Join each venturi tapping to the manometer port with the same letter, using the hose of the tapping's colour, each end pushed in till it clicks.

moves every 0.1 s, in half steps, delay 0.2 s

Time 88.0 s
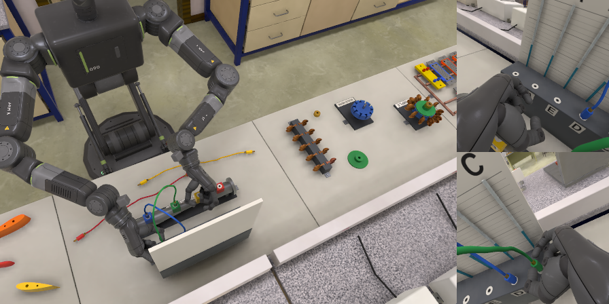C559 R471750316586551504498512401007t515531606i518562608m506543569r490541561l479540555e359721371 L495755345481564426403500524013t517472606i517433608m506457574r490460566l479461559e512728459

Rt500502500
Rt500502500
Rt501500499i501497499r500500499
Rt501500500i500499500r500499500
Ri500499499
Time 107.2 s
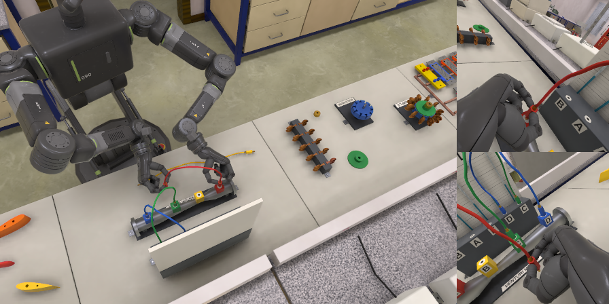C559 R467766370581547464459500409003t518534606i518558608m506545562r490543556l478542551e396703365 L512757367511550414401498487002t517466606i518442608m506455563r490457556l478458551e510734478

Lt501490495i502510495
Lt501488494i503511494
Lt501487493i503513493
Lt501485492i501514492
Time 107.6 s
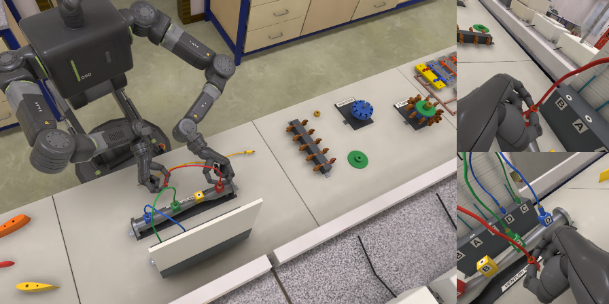C559 R467766370581547464459500409003t518534606i518558608m506545562r490543556l478542551e396703365 L512757367511550414401498487002t518466606i519442608m506455563r490457556l478458551e510735478

Lt501484491
hold
Li499513492
hold
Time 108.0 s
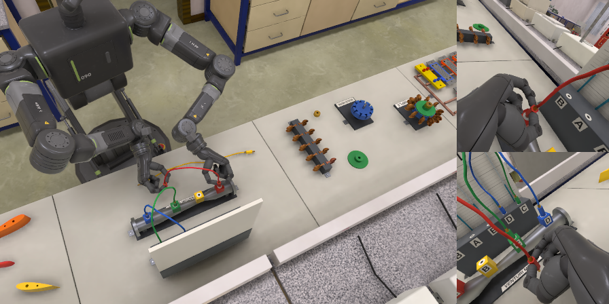C559 R467766370581547464459500409003t518534606i518558608m506545562r490543556l478542551e396703365 L511757367510550414401498487002t517465606i522443608m506455563r490457556l478458551e509735478

L501504503
L498508504e496514503
L498512504e491522505
L496518503e489524504
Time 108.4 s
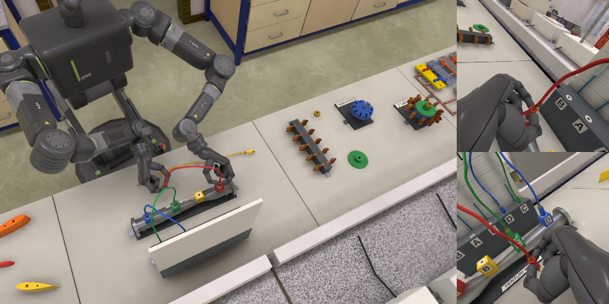C559 R467766370581547464459500409003t518534606i518558608m506545562r490543556l478542551e396703365 L512757367511550414401498487002t517466606i518442608m506455563r490457556l478458551e509735478

L497520501e490518502
L495524502
L495526502
L495528502
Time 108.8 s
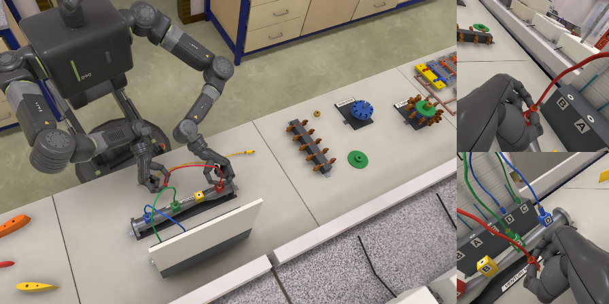C559 R467766370581547464459500409003t518534606i518558608m506545562r490543556l478542551e396703365 L512759367511549414401499487002t519465606i518443607m506455563r490457556l478458551e508738479

hold
Lt499486493i503514491
Ri501494497 L496518503
L496510503
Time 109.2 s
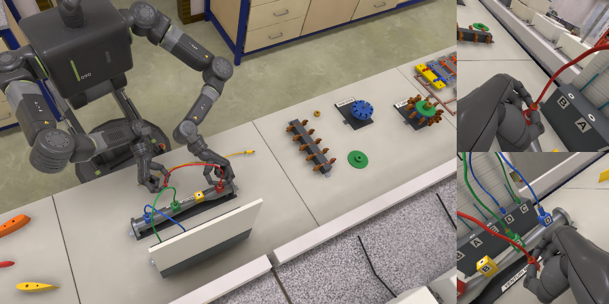C559 R467766370581547464459500409003t518534606i518558608m506545562r490543556l478542551e396703365 L512760367511549413401499487001t521465604i518442607m506455563r490457556l478458551e508739479

L495506502
L495502502
hold
L495502502
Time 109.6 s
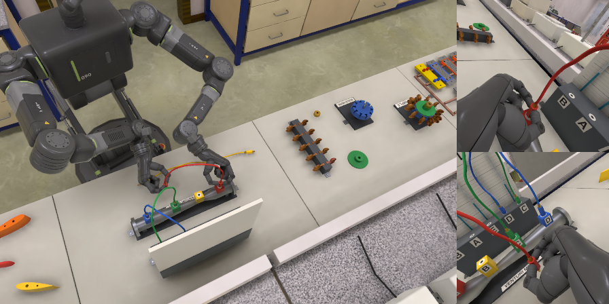C559 R467766370581547464459500409003t518534606i518558608m506545562r490543556l478542551e396703365 L512760367511550414401499487001t522465605i519442607m506455563r490457556l478458551e508739479

hold
hold
hold
hold
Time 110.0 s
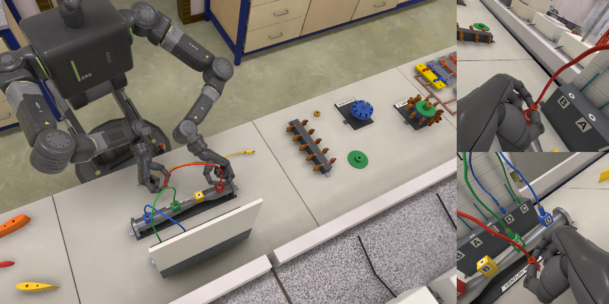C559 R467766370581547464459500409003t518534606i518558608m506545562r490543556l478542551e396703365 L512759367511550414401499487001t521464605i519442607m506455563r490457556l478458551e508739479

L496502503t499489495i502511493
L496500503t500496498i501504498
Lt500501500i499500500
L497498501i499500500
Lt500501500i500499500
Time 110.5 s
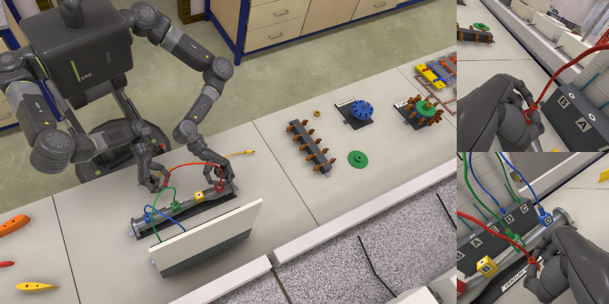C559 R467766370581547464459500409003t518534606i518558608m506545562r490543556l478542551e396703365 L512759368511550414401498487002t522465605i519441608m506455563r490457556l478458551e508739479

Lt500502500
Lt500504500i500497499
Li499497499
hold
Lt498500500i499498500m500501505r500501502l500501501
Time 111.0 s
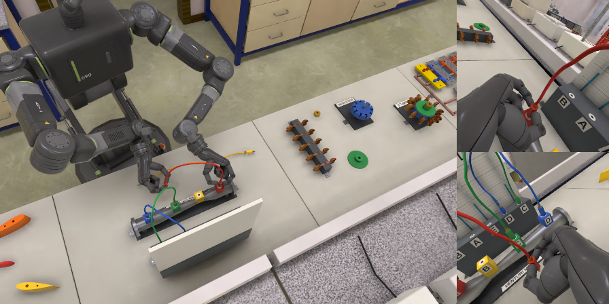C559 R467766370581547464459500409003t518534606i518558608m506545562r490543556l478542551e396703365 L512759368511550414401498487006t522468605i519440608m506455563r490457556l478458551e508739479

L497492501t497500501m500502507r500502506l501502505
L498484499t497500501i500499501m500502508r500501504l500502504
L498478499t498500501m500500506r500501507l501501506
L498478499t499498501i500502501m500499505r500501506l501501505
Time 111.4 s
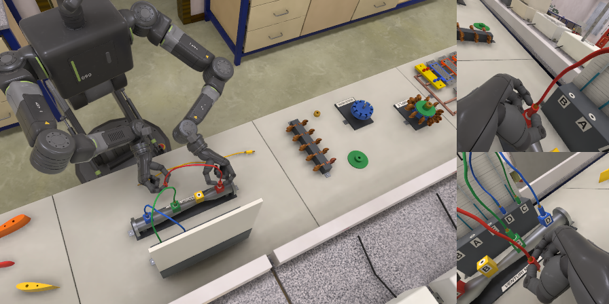C559 R467766370581547464459500409003t518534606i518558608m506545562r490543556l478542551e396703365 L512759368510550414401498487008t519470606i518436607m507457568r490459559l478460554e508739479

L497480501t499495500i500505500
L497484501i500505500e504490497
Li501504500e504492497
Li500502500
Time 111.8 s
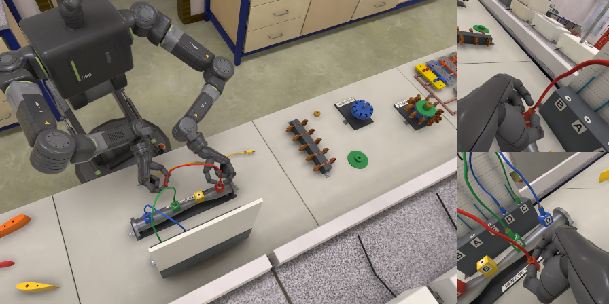C559 R467766370581547464459500409003t518534606i518558608m506545562r490543556l478542551e396703365 L512756367511550414401498487006t518468606i518438608m507456574r490460566l479461559e508738478

Lt500499500
Lt500501500i500503499m500500499
Lt500501500i500501499m499500500
L498498499t500500499i500502499
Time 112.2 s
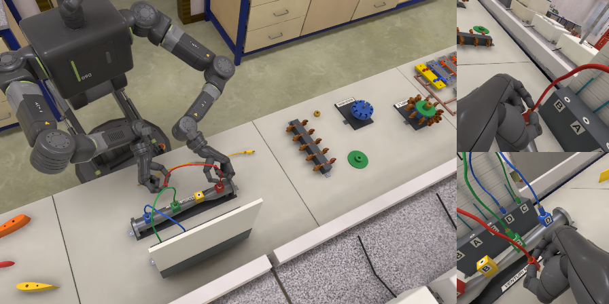C559 R467766370581547464459500409003t518534606i518558608m506545562r490543556l478542551e396703365 L512755367511550414401498487000t517464606i518442608m507456574r490460566l479461559e509737478

L498504499t501496498i501504498m500500498r500499498l500499498
L496510498t501493497i501506497m500500497r500500497l501500497
L496516498t501495498i501505498m500500497r500500497l501500497
L496520498t499500502i499498502m500500502r500500502l500500502
L496528500i499497502m500500502r500500502l500500502
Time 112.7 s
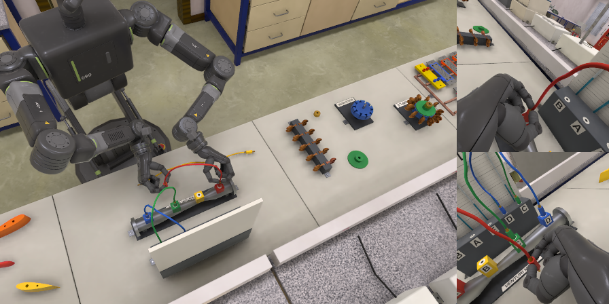C559 R467766370581547464459500409003t518534606i518558608m506545562r490543556l478542551e396703365 L512755367511550414401498487000t518463605i519445607m506456572r490460564l479461558e509737478

L496534500m500500502r500500502
L497534501t498501502i499497502m500500501r500500501l500500501
L497536501
L497536501t498501501
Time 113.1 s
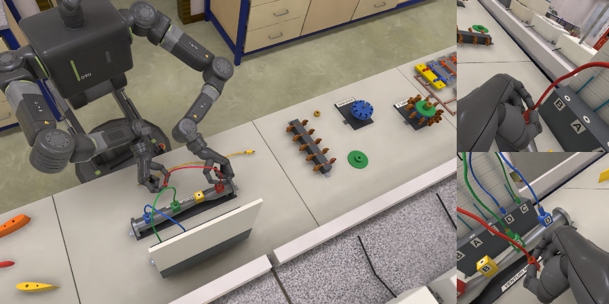C559 R467766370581547464459500409003t518534606i518558608m506545562r490543556l478542551e396703365 L512756367511549413401499487000t519463606i519444606m506456573r490460565l479461559e508738478

Lt499499500i500501501m500500499r500500499l500500499
L497526501t499497499i500503500m500500497r500500497l501500497
L497516501t499496499i500503500
L497508501t499495498i500504499m500500497r500500497l501499497e503494499
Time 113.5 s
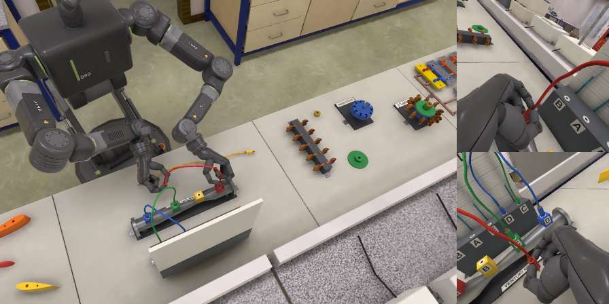C559 R466766370581547464459500409003t518534606i518558608m506545562r490543556l478542551e396703365 L512757367511548413401499487000t519462605i519444606m506456574r490460566l479461559e508739478

L497502501m500500497r500500497
L497500501m500500497l500500498
Lt499496499m500500497r500500497l500500498
R497496501
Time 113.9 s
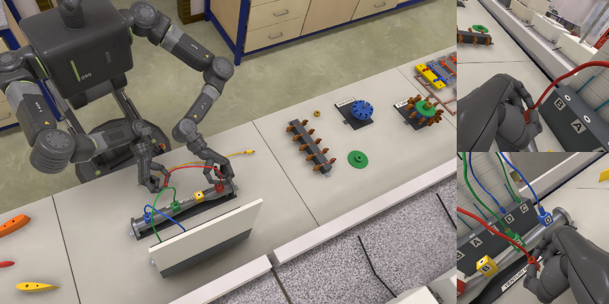C559 R467766370581547464459500409003t518534606i518558608m506545562r490543556l478542551e396703365 L512757367511550414401499487000t519462605i519444606m506456570r490460562l479460556e508738478

Lt500497499i501503500m500500497r500499497l500499498
Li500502500m500500497l500499498
Lt500499500i500501500m500500499l500500499
Lt499504502i499496500m500500503r500500502l501501502
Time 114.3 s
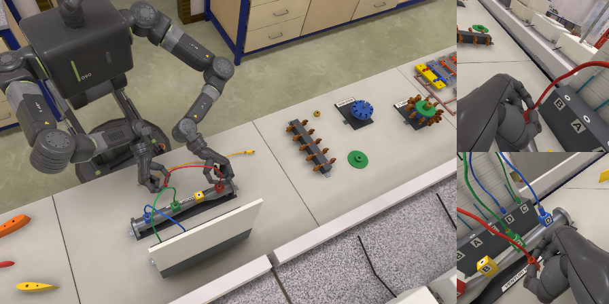C559 R467766370581547464459500409003t518534606i518558608m506545562r490543556l478542551e396703365 L512756367511550414401498487000t518462605i519444606m506456567r490460559l479460553e508737478

L497500501t499509501i499491501m500500506r500501504l500501504
Lt499509501i498490501m500500504r500501507
L500498500t500508501i499491501m500500502
Lt500504500i500496500m500500505r500499503l500500502
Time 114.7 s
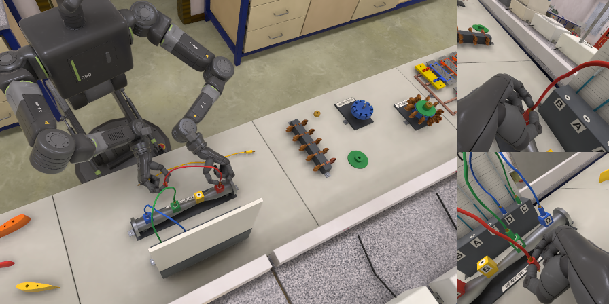C559 R467766370581547464459500409003t518534606i518558608m506545562r490543556l478542551e396703365 L512756367510550414401498487002t518465607i518441606m506456568r490460560l479460554e508737478

L499494502i500499500r500500502
L497494505i500501500m500500503r500500501
L496490509l501500502
L495488515
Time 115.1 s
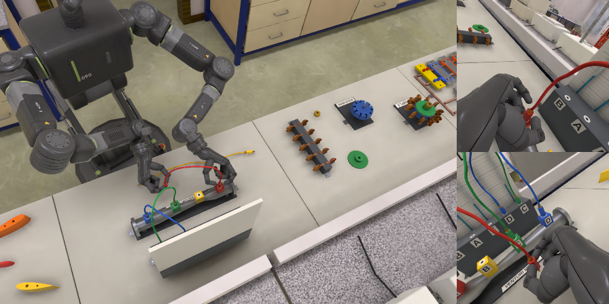C559 R467766370581547464459500409003t518534606i518558608m506545562r490543556l478542551e396703365 L512756367510550414401498487013t518473607i518432607m506457574r490460565l478461557e508737478

L493486523
L495486531
R507492499 L501486531
R525484498 L508492530
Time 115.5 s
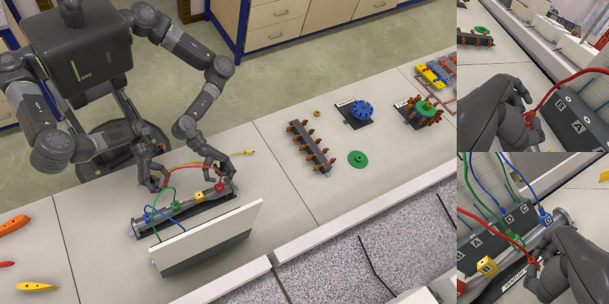C559 R467766370581547464459500409003t518534606i518558608m506545562r490543556l478542551e396703365 L511755369511550414401498487013t518473606i517433607m506457574r490460566l479461559e509737480

R546472495 L520500527
R565464497499502502500 L529508527498504499500e513490539
R581456491501504503500 L538512522e515488540
R593450486501506503500 L541516517498506499500
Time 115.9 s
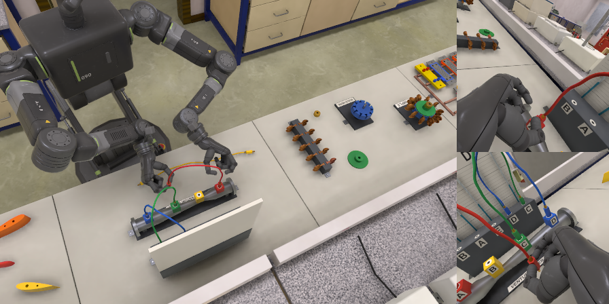C559 R471764370581547464459500409003t518534606i518558608m506545562r490543556l478542551e397702366 L513754375510550414401498487013t518473606i517433607m506457574r490460566l479461559e511737485

R593450471501506503500 L536518508498506499500
R588452457502506501500t500508496i501492496e531500528 L528516502498506499500
R578460446502504501500t500510495i502491495e517526515 L519510498498506499500
R565466440502504501500t500512494i502489494e511544510 L513506495
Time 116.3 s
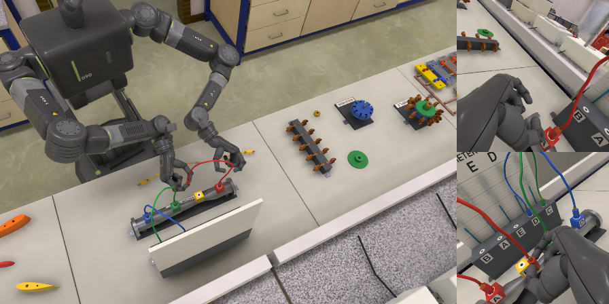C559 R489755366578549461456500410003t518534606i518558608m506545562r490543556l478542551e405698372 L521757379508549413400498490013t518473606i517433607m506457574r490460566l479461559e513735492

R554474437499504502500t501513493i502488493e508548511 L509506495499504497500
R546478435t502515492i503486492e509544513 L504502495499504497500
R536486437500502500500t502515491i503486491e511536514 L504502497498504499500
R526490439500504500500t502517491i503484491e513522515
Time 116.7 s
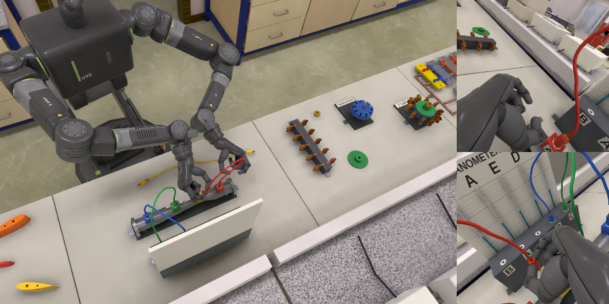C559 R503748355576550459453500412002t517535606i518558607m506545562r490543556l478542551e408704375 L524759378505548412400499494013t518473606i517433607m506457574r490460566l479461559e513735494

R520492443 L501498498498502499500
R515496449499502502500 L499498497498504499500
R509500458500502500500 L499498497
R503506464t504514492i502486491 L498500499501502498500
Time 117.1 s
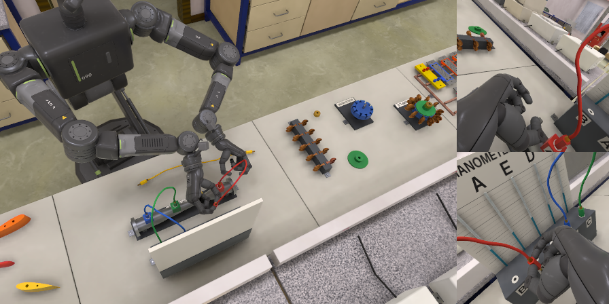C559 R509747343575551458451500413002t516535606i520558608m506545562r490543556l478542551e410709378 L525760377504547412400499496013t518473606i517433607m506457574r490460566l479461559e513735495

R498508471t503510495i501490494 L497500501501502498500
R494510480500500500500t503507496i501492496
R494508489
R494504495
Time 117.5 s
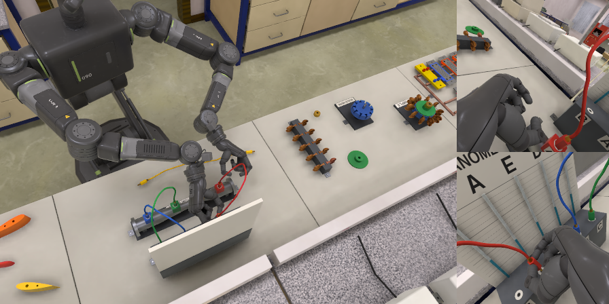C559 R511748335575551457450500413002t516535606i518558608m506545562r490543556l478542551e411710379 L525760377502547412400500498013t518473606i517433607m506457574r490460566l479461559e514735495

Ri501493496
hold
hold
R500502500
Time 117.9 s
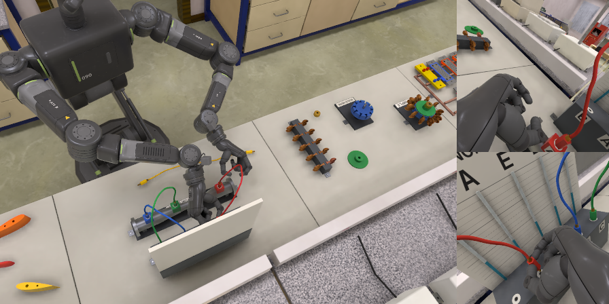C559 R511749334575551457450500413002t517534606i518558608m506545562r490543556l478542551e411711379 L525760377502547412400500498013t518473606i517433607m506457574r490460566l479461559e514735495

R504506502
hold
R499500502
hold
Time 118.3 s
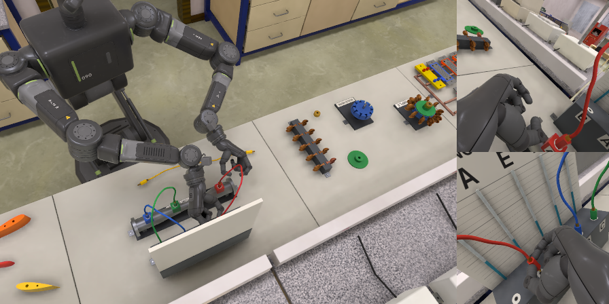C559 R511750334575551457450500413002t517534606i518558608m506545562r490543556l478542551e412711380 L525760377502547412400500498013t518473606i517433607m506457574r490460566l479461559e514735495

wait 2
R495498502500502496500
R493500501501504489500
R493502501
R496504500
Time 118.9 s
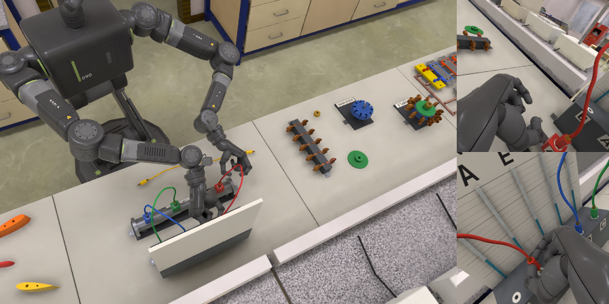C559 R511750334575550457450500413002t517534606i518558608m506545562r490543556l478542551e412711380 L525760377502547412400500498013t518473606i517433607m506457574r490460566l479461559e514735495

R497506501
R497508501
R497508501
R497510501
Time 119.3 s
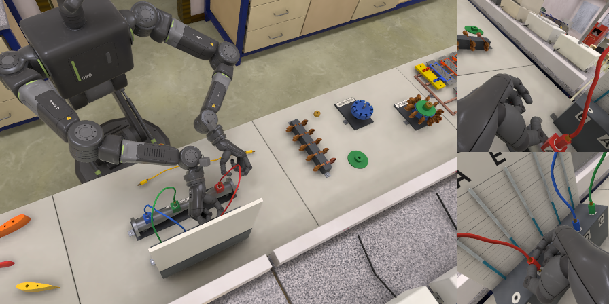C559 R511752334576548456449502414002t517534606i518558608m506545562r490543556l478542551e412713380 L525760377502547412400500498013t518473606i517433607m506457574r490460566l479461559e514735495

R497512501t501510495i502491495
R497514501t501512494i502490494
Rt501513493i502488494
Rt501515492i503487493
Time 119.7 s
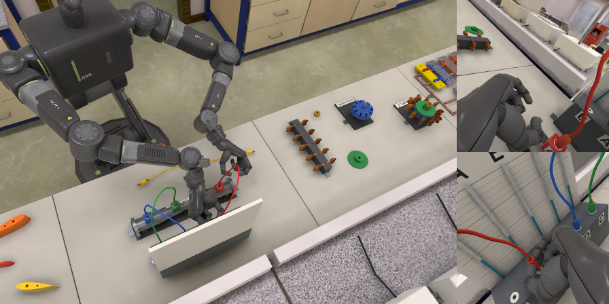C559 R511753334576547456449502414002t518534606i519558607m506545562r490543556l478542551e412713381 L525760377502547412400500498013t518473606i517433607m506457574r490460566l479461559e514735495

Rt501517491i503485492
Rt501517490i503485491
R498512504
R498514504
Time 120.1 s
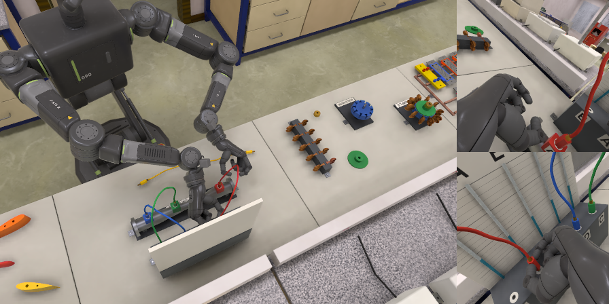C559 R511753333576548455449502414002t518535606i518558607m506545562r490543555l478542551e412714381 L525760377502547412400500498013t518473606i517433607m506457574r490460566l479461559e513735495

R499516502
R497520501
R497522501
R497524501
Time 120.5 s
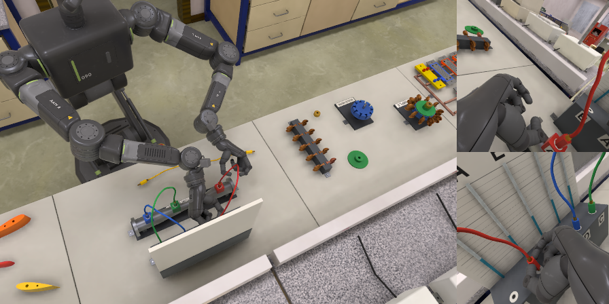C559 R511753334575548456449501414002t518535606i520557607m506545562r490543555l478542551e412714381 L525760377502547412400500498013t518473606i517433607m506457574r490460566l479461559e513735495

hold
hold
R499516502t501509496i501492496
R499510502t501500500i500499500
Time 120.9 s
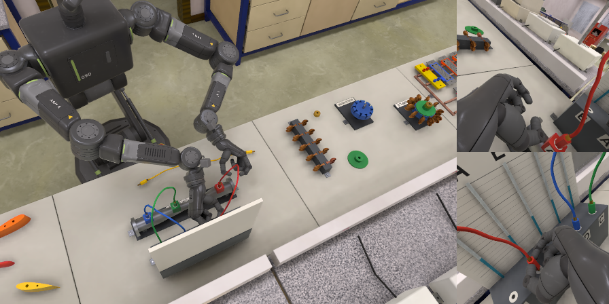C559 R511753334575549455449501414002t519535606i520557607m506545562r489543555l478542551e412714381 L525760377502547412400500498013t518473606i517433607m506457574r490460566l479461559e513735495

R499504502t500499500i500501500
R497498501i499500500
Ri500500499
R497498501t500498500i500501500
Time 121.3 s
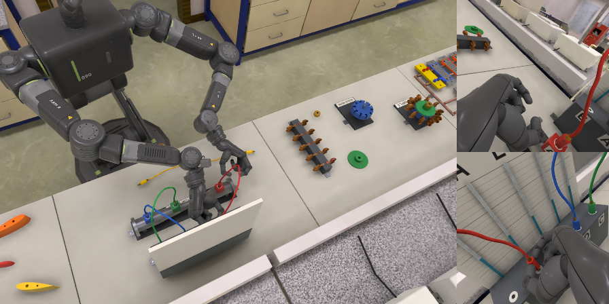C559 R511753334575549456449501414004t519533607i520559608m506545562r490543555l478542551e412713381 L525760377502547412400500498013t518473606i517433607m506457574r490460566l479461559e513735495

Rt500495500i500504500
Rr500500499
Rt500498500
R497498501t500501500
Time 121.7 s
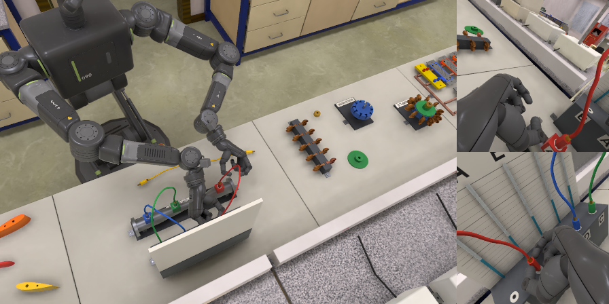C559 R511753334576548456449502414009t518530606i519561608m506545562r490543556l478542551e412713381 L525760377502547412400500498013t518473606i517433607m506457574r490460566l479461559e514735495

R497494501r499500500
R499488502i500499500
R497480501
R498478499t499503500i499497500m500498512r501497511l501497509
R496482498t499505500i499495500
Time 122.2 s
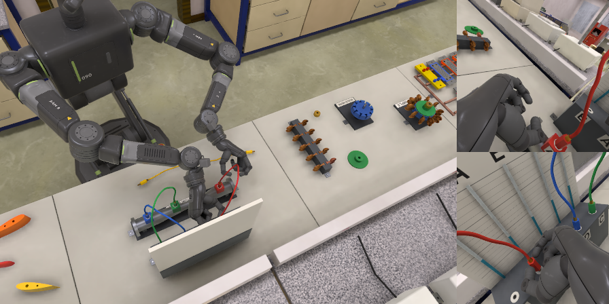C559 R511752334576548456449502414009t518530606i519563608m506545562r489543555l478542550e412713380 L525760377502547412400500498013t518473606i517433607m506457574r490460566l479461559e514735495

R496486498
Rt500503500i500498500
Rt500502500
R497498501t500500499i500497499r500501500
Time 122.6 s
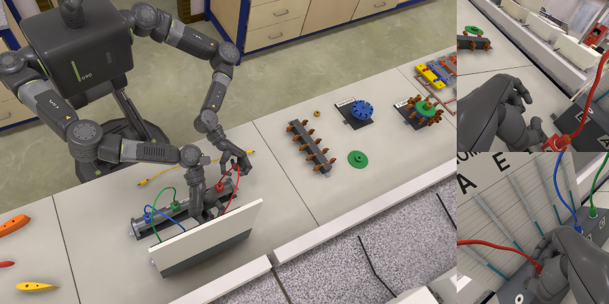C559 R511749333576548456449502414002t518534607i518558608m506543574r490540566l479539559e411711380 L525760377502547412400500498013t518473606i517433607m506457574r490460566l479461559e514735495

Rt500499500i500499500
Rt500500499i500498499
Rt501504498i501497498m500500498r500500498l500500499
Rt500501500i500499500m500501500r499500500l501500500
Rt500502500i500499500m500500499r500500499l500500499
Rt499500501i499502501m500500501r500500501l500500501
hold
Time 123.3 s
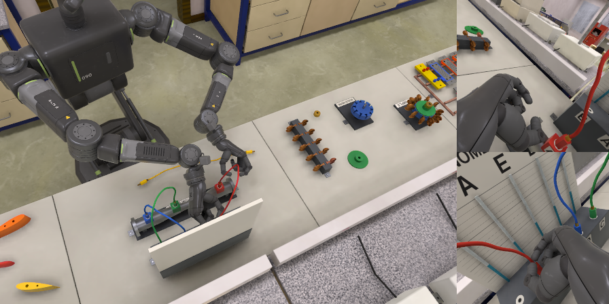C559 R511748333576548456449502414000t518537605i519555607m506543573r490540565l479539559e411711380 L525760377502547412400500498013t518473606i517433607m506457574r490460566l479461559e514735495

Rt500500501
R496506500
R494514499
R494520499
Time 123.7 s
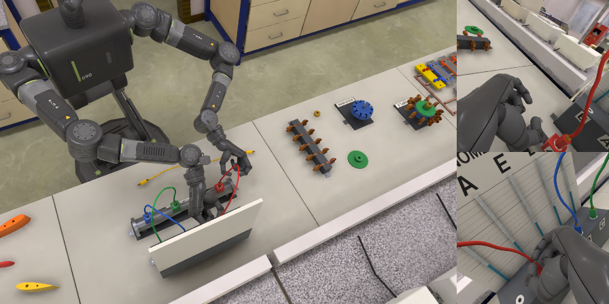C559 R511748333576548456449502414000t517537606i518557608m506543574r490540566l479539560e411711380 L525760377502547412400500498013t518473606i517433607m506457574r490460566l479461559e514735495

R494522499t499500500
R495528502
R496532503t497500500
R498538504
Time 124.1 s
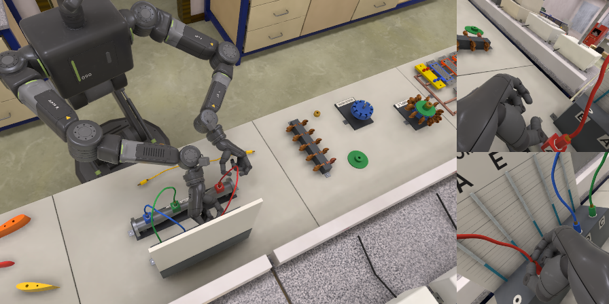C559 R511750333576547455449502414000t520537606i519557607m506543574r490540566l479539560e411712380 L525760377502547412400500498013t518473606i517433607m506457574r490460566l479461559e514735495

R498542504t497501500i500500501l500500499
Rt497503498i500498500m500500498r500500498l500500498
R497532501t498506497i500497500m500500497r500500497l501500497
R497522501t498507497m500500497r500500497
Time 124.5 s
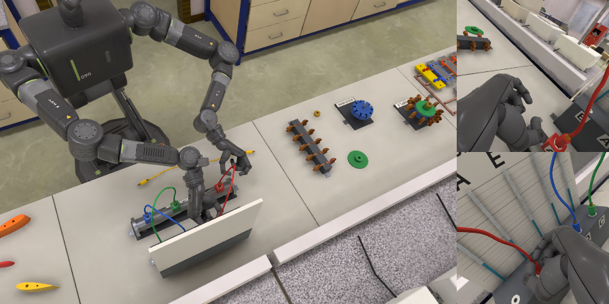C559 R511752333576546455449501414000t520536606i519555605m506543574r490540566l479539560e412713381 L525760377502547412400500498013t518473606i517433607m506457574r490460566l479461559e513735495

R497512501m500500497r500500497l501501497
R497504501i500497500m500500497r500500497
R497500501m500500497r500500497l500500498
R497498501m500500497r500500497l500500498
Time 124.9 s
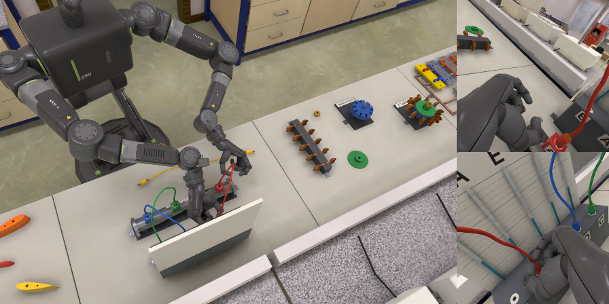C559 R511752333576547455449502414000t520536605i519555605m507543570r490540563l479539556e412713380 L525760377502547412400500498013t518473606i517433607m506457574r490460566l479461559e513735495

hold
Rt499505498m500500497r500501497l500501498
Ri500497499m500500497l500501498
Rt499504499i500498500
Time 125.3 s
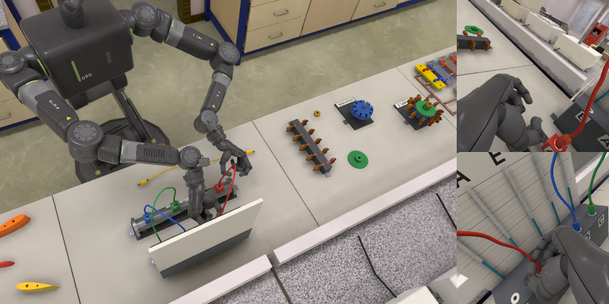C559 R511751334576548456449502414000t519537605i519556606m507544567r490540559l479540554e411712380 L525760377502547412400500498013t518473606i517433607m506457574r490460566l479461559e514735495

Rt499503499i500499500
Rt499497502i500504501m500500504r500500503l501499502
R498500499t499492501i499509501m500500506r499502505l501499505
Rt499491501i499510501m500500506r500499507l500499504
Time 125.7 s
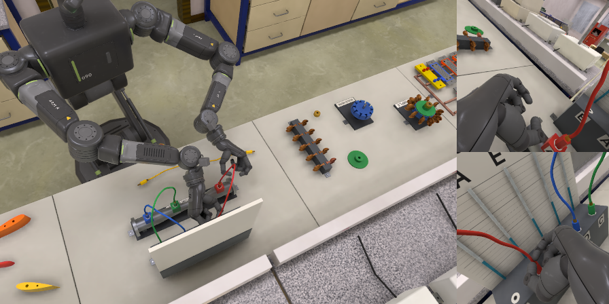C559 R511751334576548456449502414000t519537606i519556607m507544564r490541557l478541552e411712380 L525760377502547412400500498013t518473606i517433607m506457574r490460566l479461559e514735495

Rt499491501m499500506
Ri499503500m499500505r500498504l500500502
Rt499498500m500500503r500500502
Rl500500502
